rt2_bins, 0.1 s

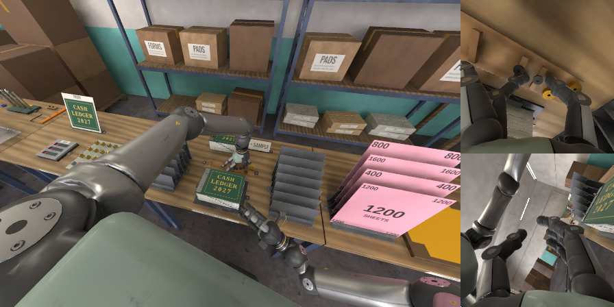R 344 69 192, 14 90 41, 42 32 -85, 32, tips 0 -27 146, 23 9 146, 0 23 147, -23 23 147. L 638 200 23, 0 0 -100, 58 -81 0, 26, tips 0 23 145, 23 -101 131, 0 -21 146, -23 -100 132. Base. Camera 126 32 751, 60 27 -75, 41 -91 0

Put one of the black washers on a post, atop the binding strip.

0 128 128 128 128 128 128 191 128 128 128 128 128 128 128 128 128 128 128 128 128 128 128 128 128 128 214 128 126 128 128 128 128 128 130 128 128 128 128 128 128 128
